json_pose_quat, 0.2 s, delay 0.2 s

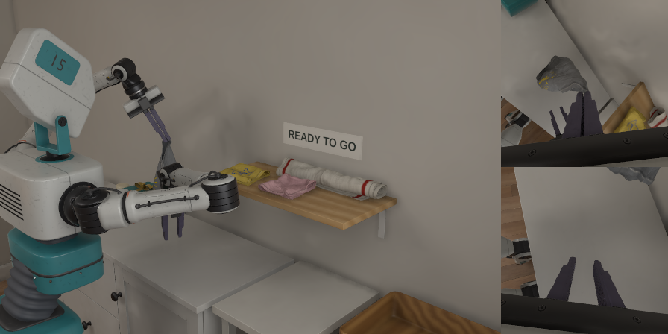R 398 -70 146, 21 36 -91, 92 -39 5, 34. L 477 47 435, 41 -22 -89, 77 -43 46, 2. Base. Camera -529 -1360 839, 68 68 -29, 71 -71 -1
{"right": {"position": [0.398, -0.070, 0.146], "rotation": [0.096, -0.812, -0.542, -0.192], "gripper": 0.034}, "left": {"position": [0.477, 0.047, 0.435], "rotation": [0.204, 0.838, 0.491, 0.124], "gripper": 0.002}, "base": [0.000, 0.000, 0.000]}

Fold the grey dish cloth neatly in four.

{"left": {"position": [0.476, 0.045, 0.429], "gripper": 0.003}}
